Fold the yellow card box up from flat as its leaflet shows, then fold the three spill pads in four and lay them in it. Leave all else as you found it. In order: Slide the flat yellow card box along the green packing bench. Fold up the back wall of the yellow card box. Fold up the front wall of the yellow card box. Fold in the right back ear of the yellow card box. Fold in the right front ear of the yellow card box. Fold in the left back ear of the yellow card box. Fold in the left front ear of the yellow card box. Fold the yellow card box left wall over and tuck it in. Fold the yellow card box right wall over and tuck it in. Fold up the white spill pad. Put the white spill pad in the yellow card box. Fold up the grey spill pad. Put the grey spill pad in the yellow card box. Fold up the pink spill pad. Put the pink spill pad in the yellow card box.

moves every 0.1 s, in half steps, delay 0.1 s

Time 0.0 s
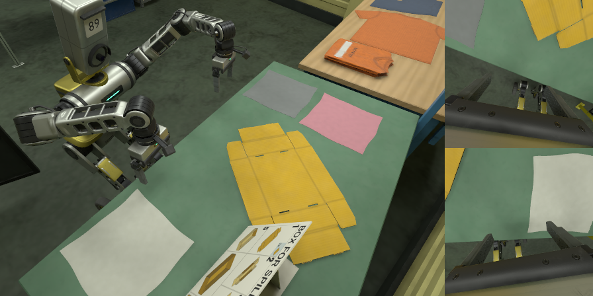C550 R452656362500600500455500411110e382618365 L503656471500600500455500411110e459618526

hold
B504500500
B515500500
B529500500
B543500500
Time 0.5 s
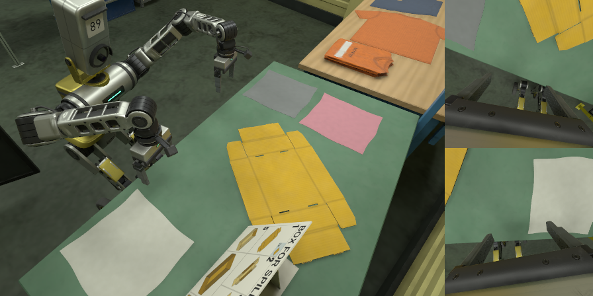C550 R455655361500600500455500411110e384617364 L506656470500600500455500411110e461618525

B553500500
B559500499
B561500499
B559500500
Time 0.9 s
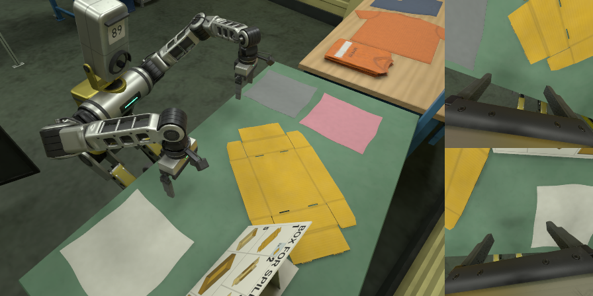C550 R476655350500600500455500411110e403618354 L527656459500600500455500411110e480618516

B553500500
B544500500
B532500499
B518500500
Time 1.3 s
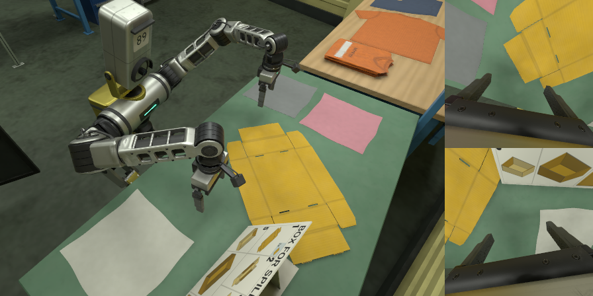C550 R496656340500600500455500411110e424618344 L546656449500600500455500411110e501618505

hold
hold
hold
hold
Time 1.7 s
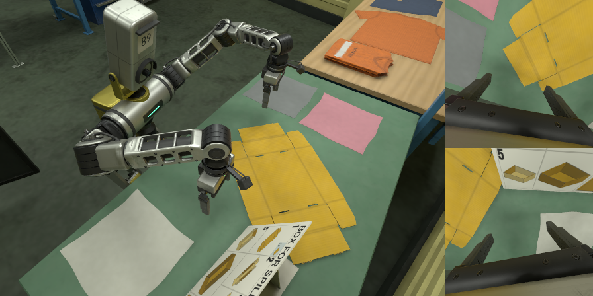C550 R498655339500600500455500411110e428618342 L548656448500600500455500411110e505618503

hold
hold
L503508467499488497500
L507516432500476494500
L510524417500472494500
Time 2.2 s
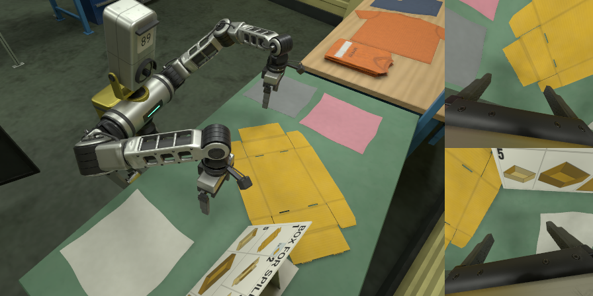C550 R498655339500600500455500411110e428618342 L548657446501600500458500409110e505618502

L511528421498472493500
L509534427498470493500
L508538429499470491500
L511542434499470491500
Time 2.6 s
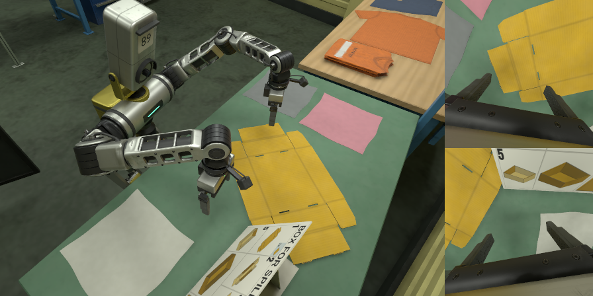C550 R498655339500600500455500411110e428617342 L550663429506600500478502402110e507619487

L511546438499470491500e500514441
L512550443498470493500e497516442
L511550445498470493500e502526448
L511554451499470491500e510536455
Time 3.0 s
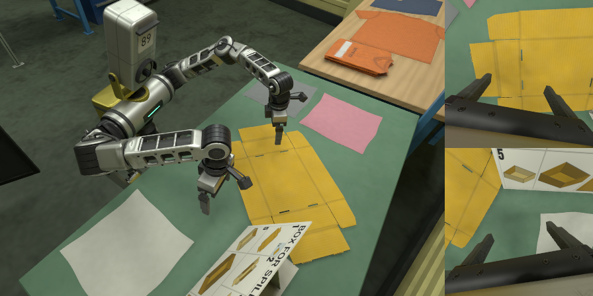C550 R498656339500600500455500411110e428618342 L553672415511599502501502400110e507622474

L512556455499472491500
L513560458498478493500
L511564462499484496500
L511572468
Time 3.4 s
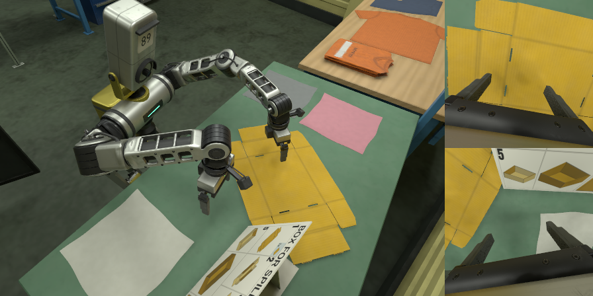C550 R498655339500600500455500411110e428617342 L555684405516599504521500402110e508630464

L509570475
L505546485
L502516494498500499500
hold
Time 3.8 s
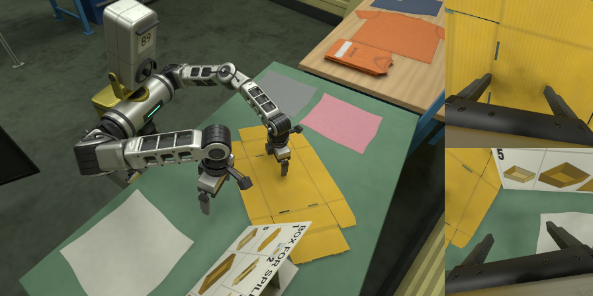C550 R498656339500600500455500411110e428617342 L557698400517599505524501403110e509639458

hold
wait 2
L500500500
L500504500
hold
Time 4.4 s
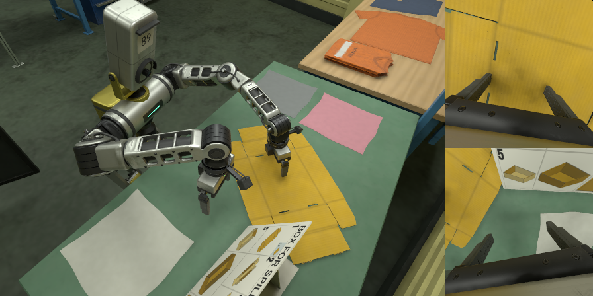C550 R498655339500600500455500411110e428617342 L557698400517598504525500403110e509638458

L502504501
L502504501
hold
L500504500
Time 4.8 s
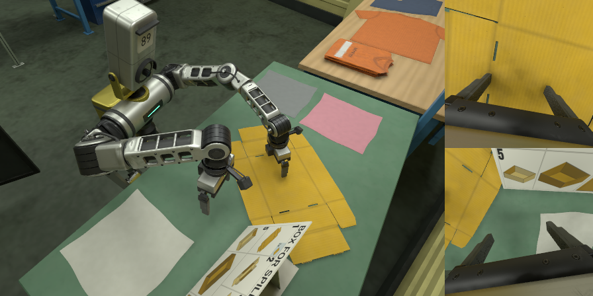C550 R498656339500600500455500411110e428617342 L557699400517598504525500403110e509639458

L500504500
L500504500
hold
hold
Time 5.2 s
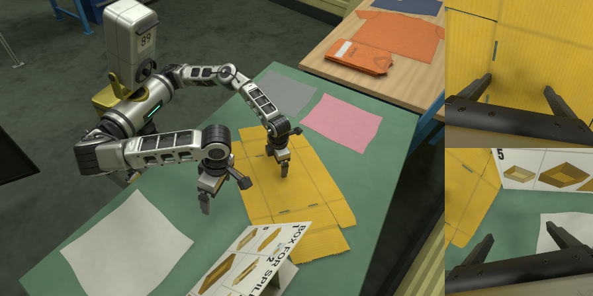C550 R498655339500600500455500411110e428617342 L557699400517598504525500403110e509639458

L500504500
L502506501
hold
L502508501
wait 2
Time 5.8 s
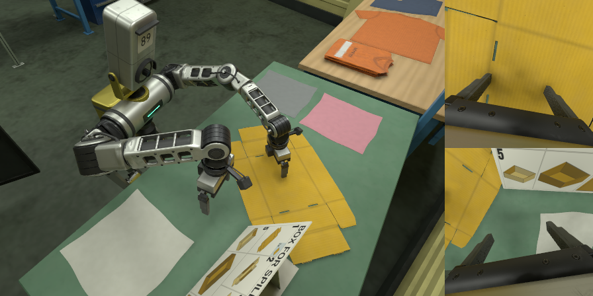C550 R498655339500600500455500411110e428617342 L557699400517598504525500403110e509639458

L499508504500498500500
L496510511500496500500
L491510518499492502500
L488510523499490502500
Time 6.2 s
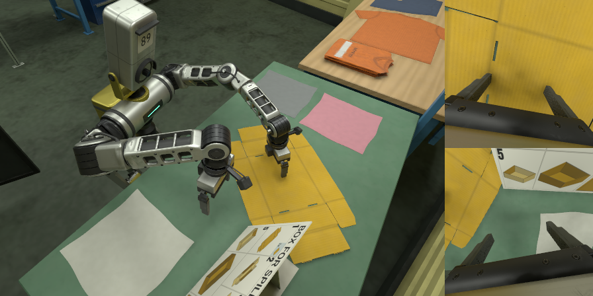C550 R498655339500600500455500411110e428617342 L557699401517598505526500403110e509639459

L486510529499490502500
L482510532499490502500
L481512536499490502500
L479512535499490504500
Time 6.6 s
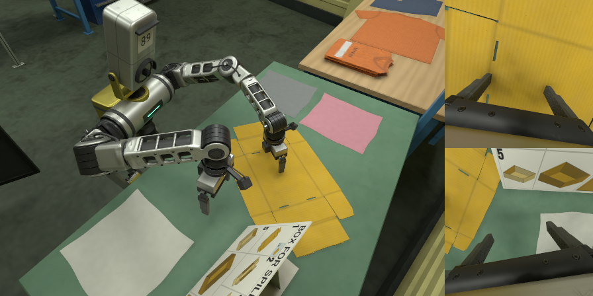C550 R498655339500600500455500411110e428617342 L554699406516599505532500405110e511635466

L478512537499490504500
L476514538499490504500
L473514539499490504500
L469514540499492504500
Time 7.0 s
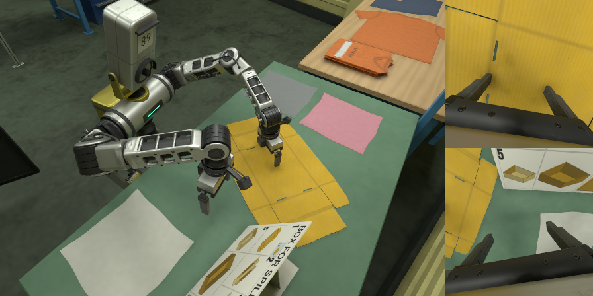C550 R498655339500600500455500411110e428617342 L550700413514599506539500408110e512631474

L469514540499494504500
L467514539
L468514537499496502500
L466514537
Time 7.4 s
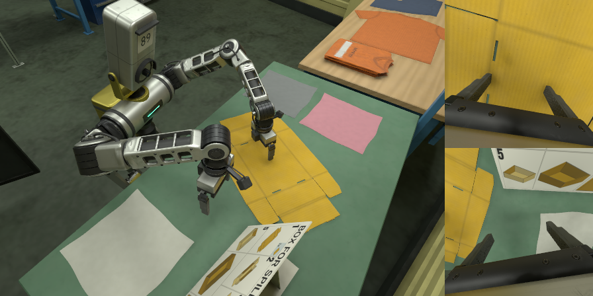C550 R498655339500600500455500411110e428617342 L543700421512599506542500409110e512627483

L472514530499498504500
L483514517
hold
hold
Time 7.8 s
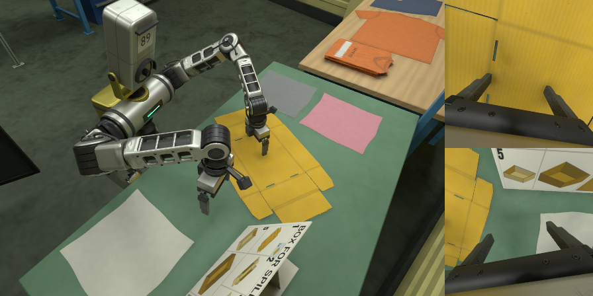C550 R498655339500600500455500411110e428617342 L538700426511599505544500410110e511625489

hold
L491512507
L479512516499500502500
L470512525499502504500
L464512530
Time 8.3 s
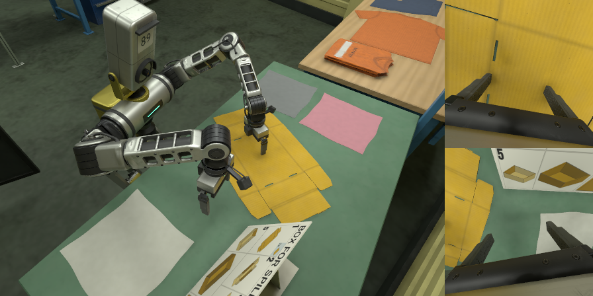C550 R498655339500600500455500411110e428617342 L537700427510599505544500410110e511625491

L461512531499504502500
L461512533499506502500
L461514531499508504500
L460514528499508504500
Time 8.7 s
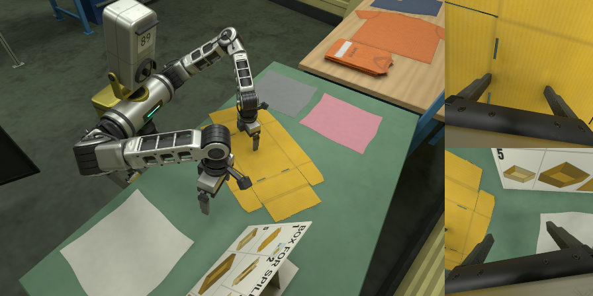C550 R498655339500600500455500411110e428617342 L529700433509599504541500409110e509623498

L461512526499510504500
L462512525499512504500
L465512522499512504500
L465512520499514502500
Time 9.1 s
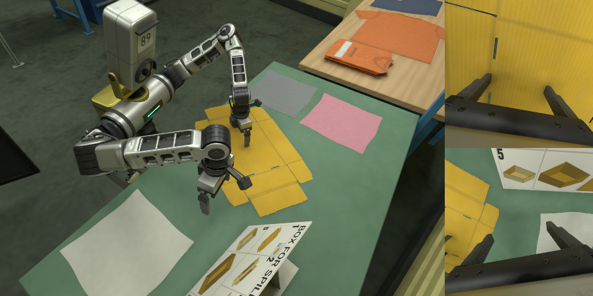C550 R498655339500600500455500411110e428617342 L522700438507600503534500406110e508623505

L469512517499516502500
L472510513499518504500
L473510512499520504500
L476510508499522504500
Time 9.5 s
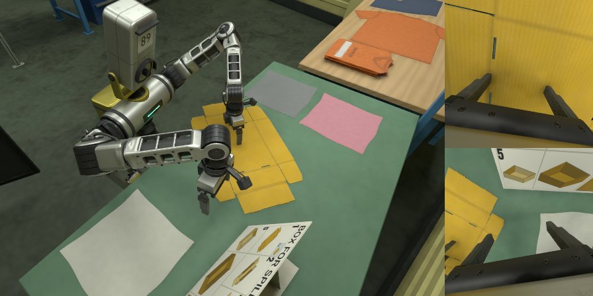C550 R498655339500600500455500411110e428617342 L516700441506600502524500403110e507623509

L482510504499524502500
L485510499499526504500
L489510496499528504500
L494510494499528504500
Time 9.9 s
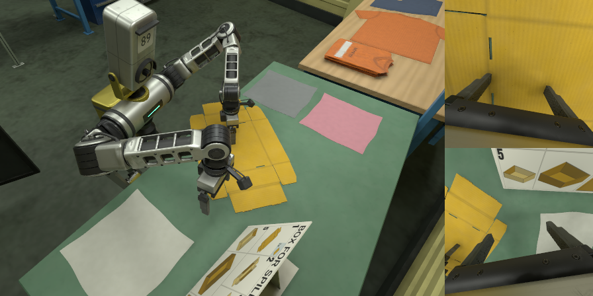C550 R498655339500600500455500411110e428617342 L512700442505600500507500400110e508624511

L498510489499528502500
L502508484499530502500
L505508480499530502500
L509508480499526502500
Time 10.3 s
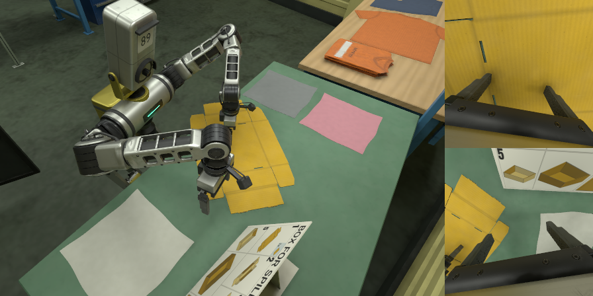C550 R498655339500600500455500411110e428617342 L511700440503600500488500401110e509626509

L512508479499524502500
L514508477499524502500
L514508477499524502500
L514508477499522502500
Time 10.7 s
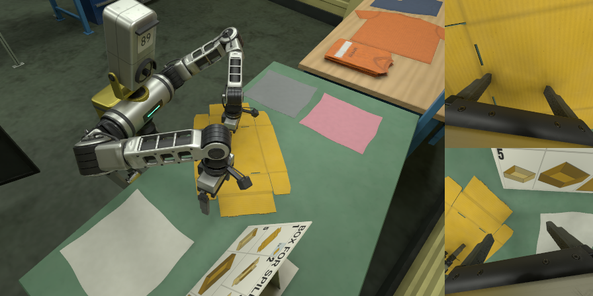C550 R498655339500600500455500411110e428617342 L513700435501600500471500404110e511627505

L514508479500518500500
L513510481500514500500
L510510484499510502500
L508510488499508502500
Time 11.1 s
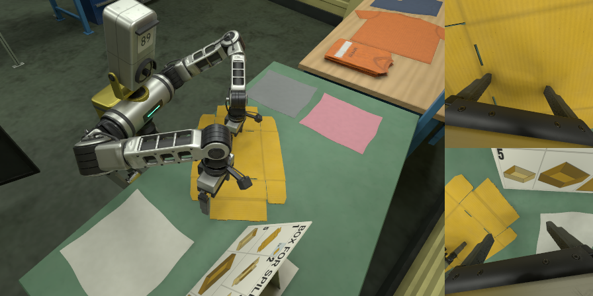C550 R498655339500600500455500411110e428617342 L516700431500600500459500409110e512629501

L505510493500506500500
hold
hold
hold
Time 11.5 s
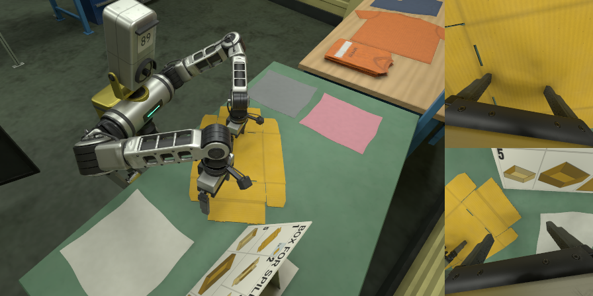C550 R498655339500600500455500411110e428617342 L517700429500600500456500410110e513629500

L500510506
L500510513499504502500
L498510523
L494510528
L486510529
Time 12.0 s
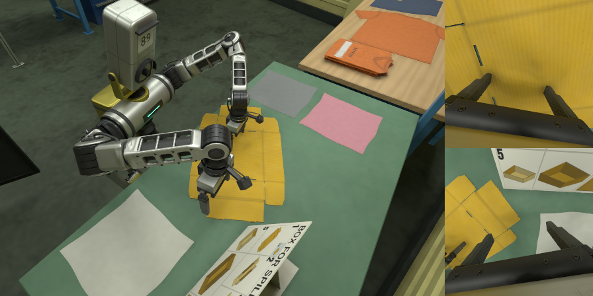C550 R498655339500600500455500411110e428617342 L517700432500600500454500411110e513629502

L479510531499502502500
L477510530499506502500
L476510526499510502500
L479510516499512502500
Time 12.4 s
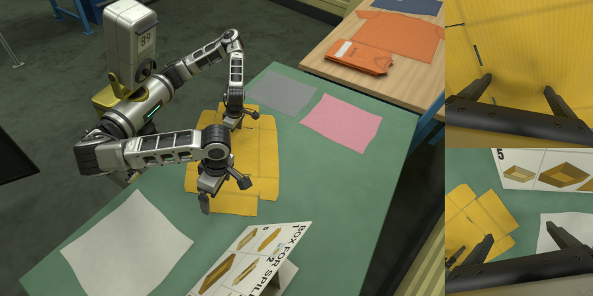C550 R498655339500600500455500411110e428617342 L513700438501600500452500412110e512630508

L485508507501512503500
L489508500501516503500
L493508495499520502500
L497508490499520502500
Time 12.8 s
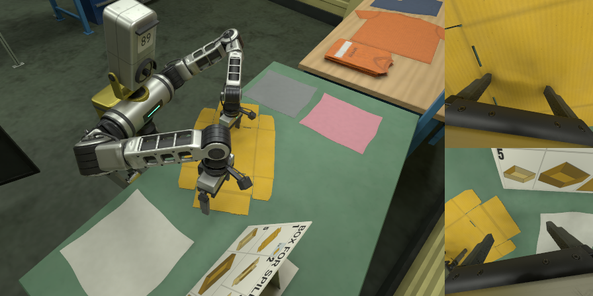C550 R498655339500600500455500411110e428617342 L511700439500600500443500418110e511630509

L501508485499520502500
L505508485499520502500
L507508486499518502500
L510508482499518502500
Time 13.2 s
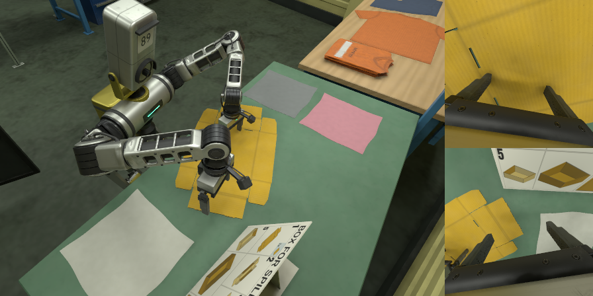C550 R498655339500600500455500411110e428617342 L511700436500600500433500426110e512631507

L511508481500518500500
L509510480499516502500
L510510482499512502500
hold
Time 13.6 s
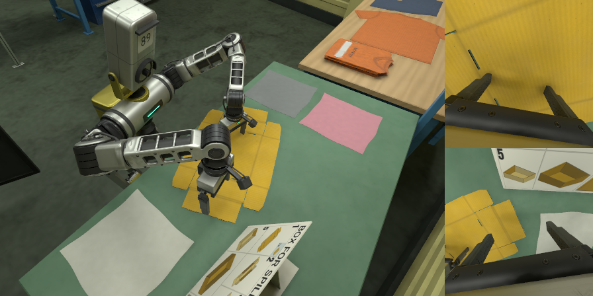C550 R498655339500600500455500411110e428617342 L513700432500600500425500434110e513632503

hold
hold
R518502515500512500500 L501502498499500502500
R537504528500522500497 L501496498499496502500
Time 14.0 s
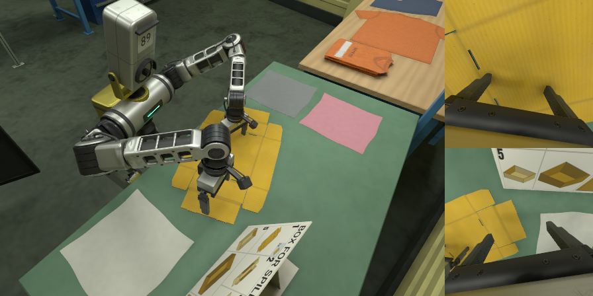C550 R498655339500600500454500411110e428617342 L514700431500600500424500435110e514632502

R543506534501528498500 L501496498498492499500
R539506533501528498500 L501496498498488499500
R537508532501528498500 L501498496500488500500
R537512532501528498500 L501500496500488500500
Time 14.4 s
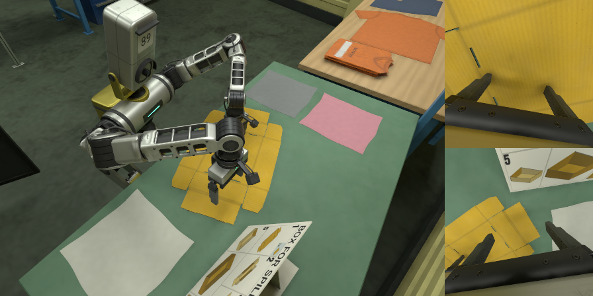C550 R506656346501600500437501422107e435618347 L514699431500600500429499430110e514632502

R536516530501528498500 L502500494500486500500
R534516529501528498497 L502498494500486500500
R534518529500528500500 L503500492500488500500
R532520528500528500500 L503500492500488500500
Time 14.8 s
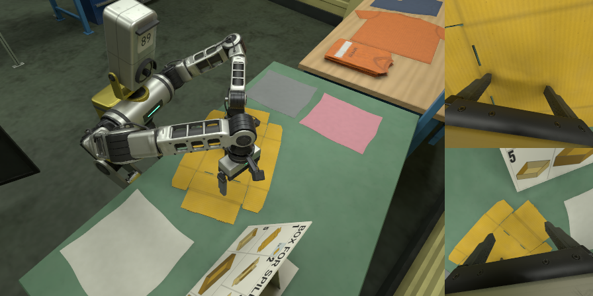C550 R514660353502600501422502437104e442619352 L514699430500600500436500423110e514631501

R530522528501526498500 L503500492500488500500
R529524527501526498500 L503500492500488500500
R527524526501528498500 L503500492500486500500
R527528526501528498497e519508524 L503502492500486500500
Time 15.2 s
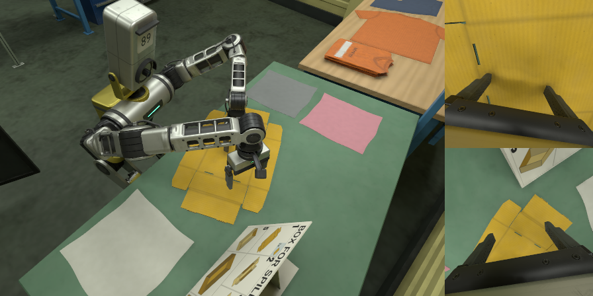C550 R521664359502600500411502454104e448621357 L515699428500600500443500418110e514631499

R526528524501528498500e518508521 L503500492500488500500e496494492
R523528525501528498500e519510519 L503500492500488500500e496492492
R523532525501526498500e518512515 L503498492500488500500
R521534524501526498500e518516509 L502500494500488500500
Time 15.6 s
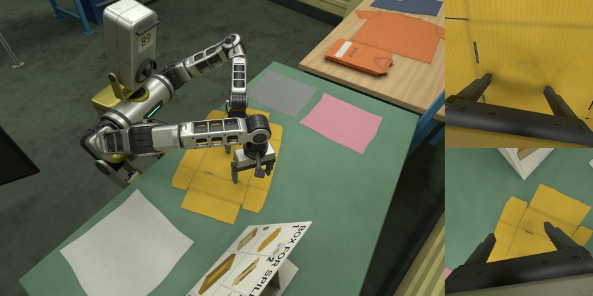C550 R526671364503600500404503474101e452623361 L516699426500600500451500413110e513630497

R520534522501528498500e518522504 L502500494498488499500
R517536523501528498500 L502502494498486499500
R517536523501528498500 L501500496500486500500
R515538522500526500500 L499500497500488500500
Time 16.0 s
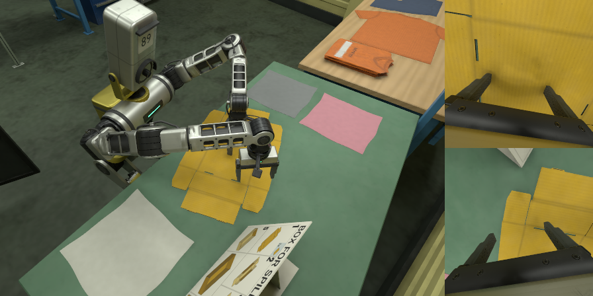C550 R530678369504600500400504494101e455628363 L516699425500600499460499408110e513629496

R514538520501526498500 L501506498500490500500
R514540522501528498500 L501510498500492500500
R510548519500528500500 L500508500
R510558519500526500500e515528501
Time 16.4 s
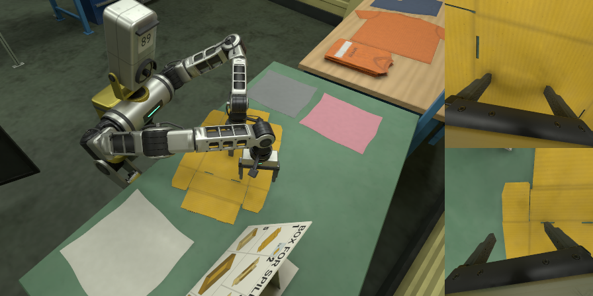C550 R533687374505600499401505515101e458631365 L516700425500600500467500406110e513629496

R509566518500524500500
R507566515500522500500
R506542508501514498500
hold
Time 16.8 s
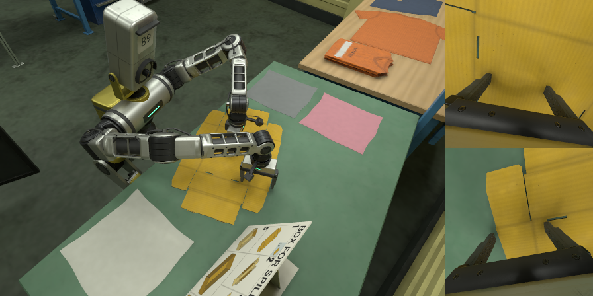C550 R535699377504600498405505531101e461637366 L516700425501600500467500406110e513629495

hold
R501510503500500500500
hold
L500506500
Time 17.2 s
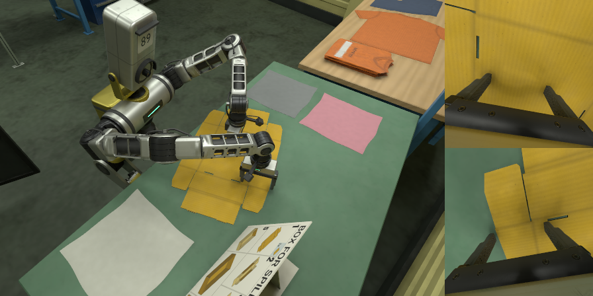C550 R535699377504600498405504532101e462637366 L516700425501600500467500406110e513629495

L500510500
L500516500
L500520500
L500522500
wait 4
R503512503
R501514503
R501516503
hold
hold
hold
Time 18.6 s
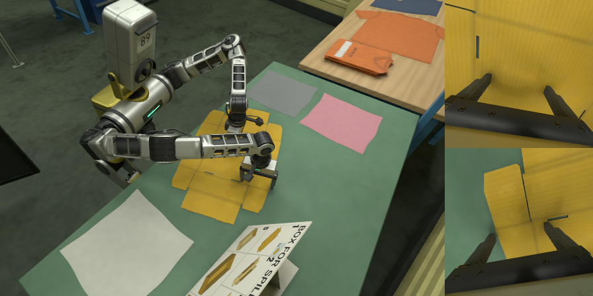C550 R535699377504600498405504532100e462638366 L516700425501600500467500406110e513629495

R504508501503500510500
R504500501506500519500
R501498503505500515500
R500500500
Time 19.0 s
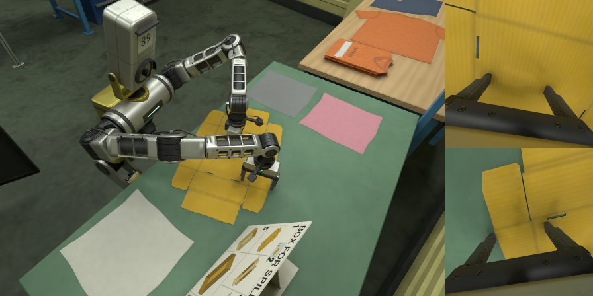C550 R535700377495600501406495532101e465642371 L516700425501600500467500406110e513629495

R501504498
hold
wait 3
R503502499
hold
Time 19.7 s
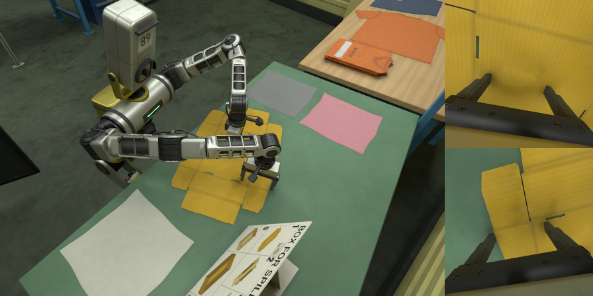C550 R534700377495600502406494532101e466644372 L516700425501600500467500406110e513629495

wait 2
R500502500
R497502501
R497502501
R497502501
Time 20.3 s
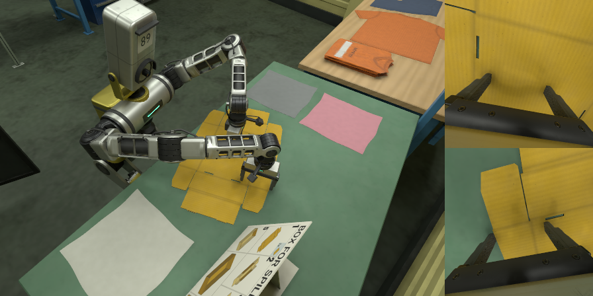C550 R534700377495600502405494532101e465643371 L516700425501600500467500406110e513629495

hold
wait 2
R497502501
R496502501
R496500501
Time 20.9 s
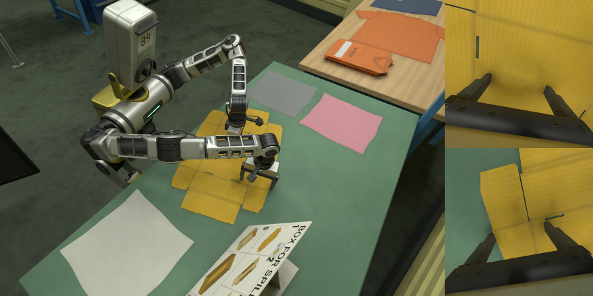C550 R534700377495600502405495532101e465642370 L516700425501600500467500406110e513629495

R497498501
R499496502
R499494502
R497490501
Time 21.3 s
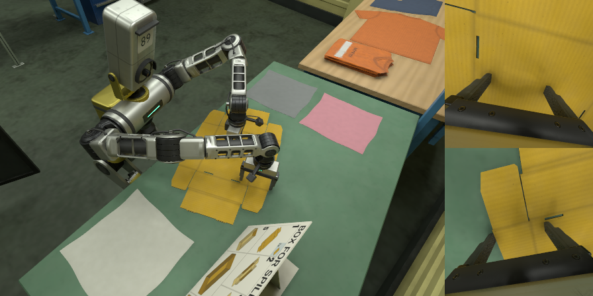C550 R534699377495600501406495532101e465642370 L516700425501600500466500406110e513629495

R497488503
R497486503
R497484503
R497482503
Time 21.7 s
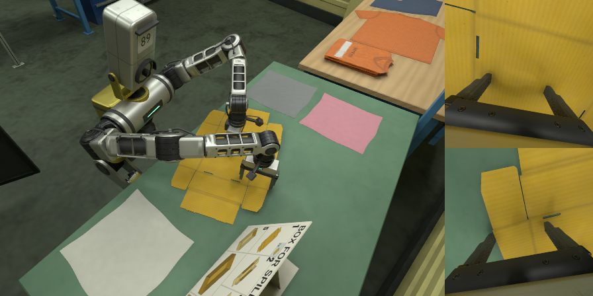C550 R533697377495600501406495532101e464641370 L516700425501600500466500406110e513629495

R497484501
R496484501
R495484502
R495484502
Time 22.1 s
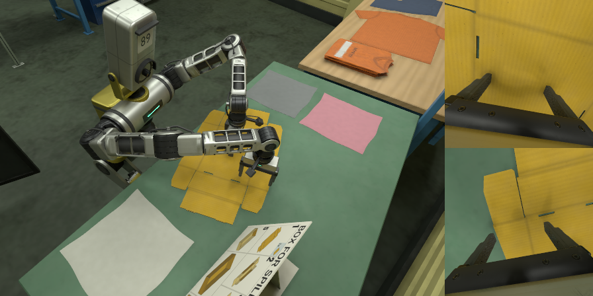C550 R532693378495600502406494532101e463638370 L516700425501600500466500406110e513629495

R495486502
R494488500
R495490502
hold
